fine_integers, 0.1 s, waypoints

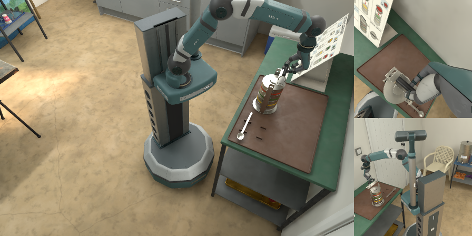R 382 384 1085, -52 -28 -80, 71 39 -59, 3, tips 15 34 124, 16 59 125, 7 45 63. Base. Camera 844 -477 1841, -53 30 -79, 54 84 -4
38219,38427,108531,-13854,-23312,7661,329,1541,3359,12419,1614,5905,12536,661,4472,6304,0,0,0

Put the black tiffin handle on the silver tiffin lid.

35982,37678,108428,-13625,-23450,7762,0,1621,4458,12075,1759,4910,12196,659,4481,6305,0,0,1
